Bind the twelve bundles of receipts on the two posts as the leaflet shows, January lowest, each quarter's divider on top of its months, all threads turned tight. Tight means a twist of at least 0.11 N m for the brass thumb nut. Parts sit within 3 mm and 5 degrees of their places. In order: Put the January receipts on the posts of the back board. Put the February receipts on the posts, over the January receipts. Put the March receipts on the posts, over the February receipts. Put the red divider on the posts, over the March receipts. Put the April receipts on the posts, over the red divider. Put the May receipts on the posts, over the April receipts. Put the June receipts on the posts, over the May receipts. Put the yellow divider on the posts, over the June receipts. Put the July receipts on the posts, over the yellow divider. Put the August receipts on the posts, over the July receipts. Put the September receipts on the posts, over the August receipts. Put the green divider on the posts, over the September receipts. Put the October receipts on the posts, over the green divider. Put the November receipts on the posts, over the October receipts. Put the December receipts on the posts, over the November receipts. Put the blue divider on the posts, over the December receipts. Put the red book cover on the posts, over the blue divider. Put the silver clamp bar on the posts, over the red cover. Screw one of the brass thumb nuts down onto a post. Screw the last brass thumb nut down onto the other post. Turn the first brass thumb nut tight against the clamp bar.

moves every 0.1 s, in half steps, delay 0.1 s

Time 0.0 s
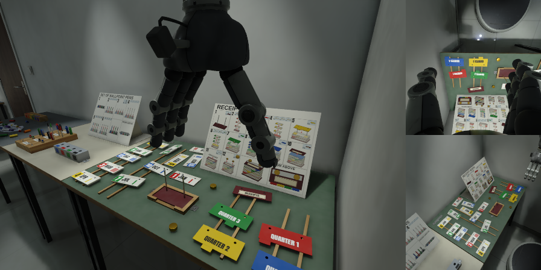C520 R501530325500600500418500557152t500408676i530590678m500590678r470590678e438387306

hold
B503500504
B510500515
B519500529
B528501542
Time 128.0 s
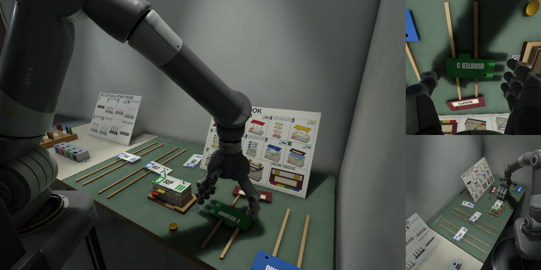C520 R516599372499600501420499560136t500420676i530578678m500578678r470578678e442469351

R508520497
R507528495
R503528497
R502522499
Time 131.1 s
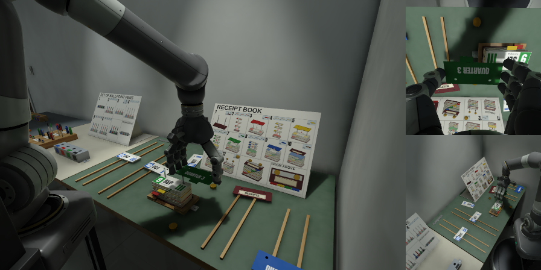C520 R490578385501600501418500557121t500427676i530570678m500571678r470571678e411459350

R423508539
R444510527501498502500
R469512516
R490510508
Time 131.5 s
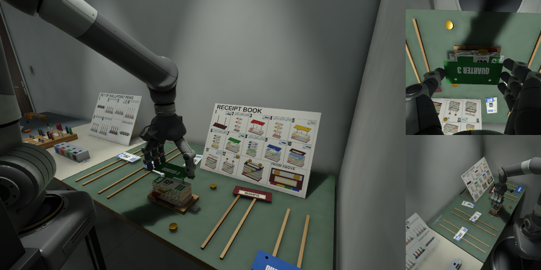C520 R472579394502600501417501556121t500427676i530570678m500571678r470571678e399458349

R496506501
hold
hold
hold
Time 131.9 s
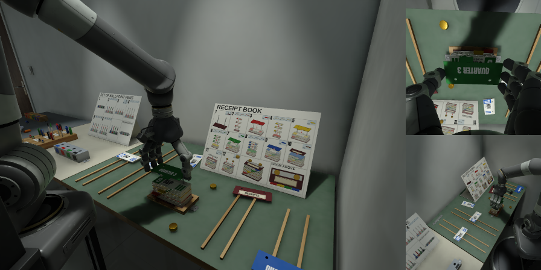C520 R470581395501600502417500556121t500427676i530570678m500571678r470571678e399458349

hold
R503502501498498501500
R503504503496498501500
R503506501
R500508500
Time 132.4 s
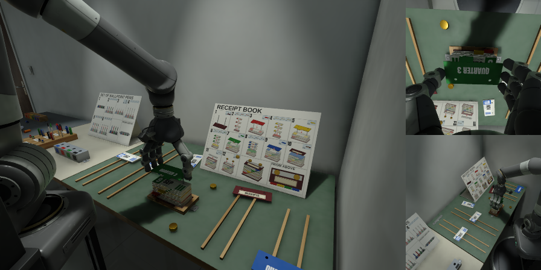C520 R471581395500600500416500555121t500427676i530570678m500571678r470571678e401458350

R500508500
R500508500
R500508500
R500506500
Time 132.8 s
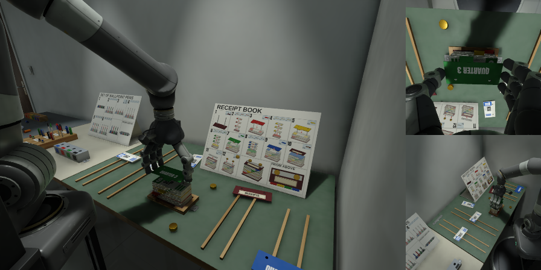C520 R471583395500600500416500555121t500427676i530570678m500571678r470571678e402458350

R500504500
hold
hold
hold
R500510500
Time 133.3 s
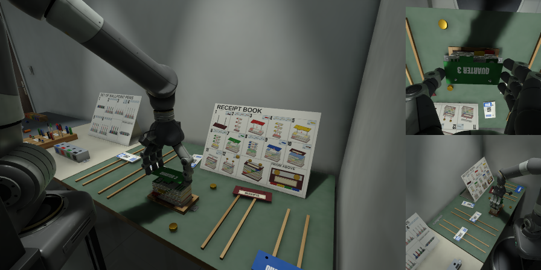C520 R471584395500600500416500555121t500427676i530570678m500571678r470571678e403458350

R500522500
R500530500
R500530500
R500520500
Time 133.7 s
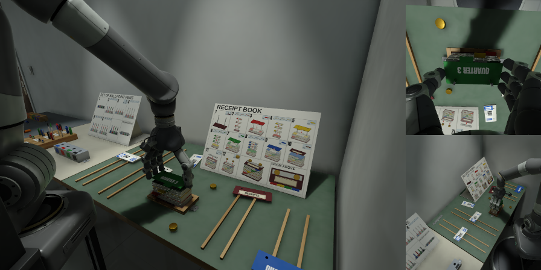C520 R471589395500600500416500555121t500427676i530570678m500571678r470571678e406459351

R498510501
R498504501
hold
hold
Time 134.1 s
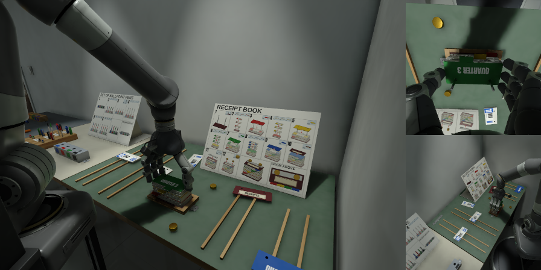C520 R471591395500600500416500555121t500427676i530570678m500571678r470571678e408459352

Rt500505501m500497501
Rt500501501i500502500m500500501r500503500
Rt500495502i500521498m500504502r500522497
Rt500484500i500539490m500515500r500544486
Rt500482499i500541485m500517499r500543483
Rt500489499i500528486m500514498
Rt500495500i500515490m500506499r500512492
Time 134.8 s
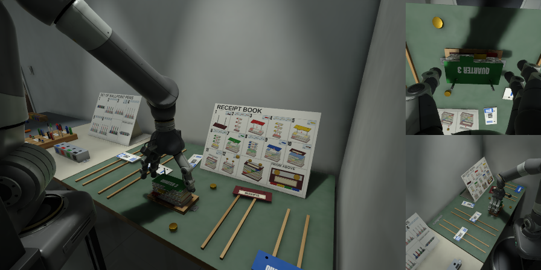C520 R471591395500600500416500555147t500414677i530605670m500584679r470609668e408459352

Ri500508494m500502500r500508493
Rt500497499i500506496
R500498500t500498499r500504497
R500486500i500504497
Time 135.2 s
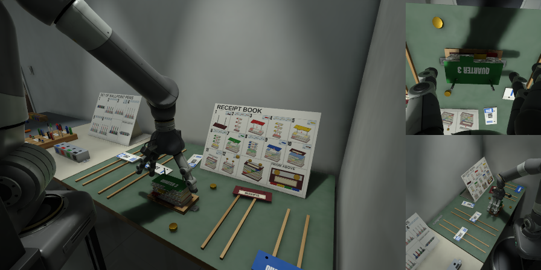C520 R471591395500600500416500555152t500409677i530621660m500591678r470623658e408459352

R500472500t500504500m500495500
R499450503501500502500t500512500m500488500
R496434508t500512500m500488500
R488432526501500502500t500510499m500489499
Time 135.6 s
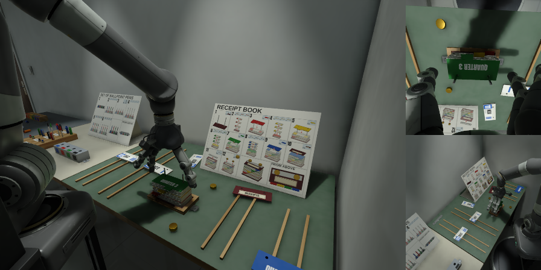C520 R471585395500600500416500555149t500412677i530624657m500585678r470625657e403458351

R479442548501500504500t500508500m500489500
R469466573502500506500t500507500m500488500
R462488588502500506500t500506500m500488500
R458508594504500505500t500507499m500495500
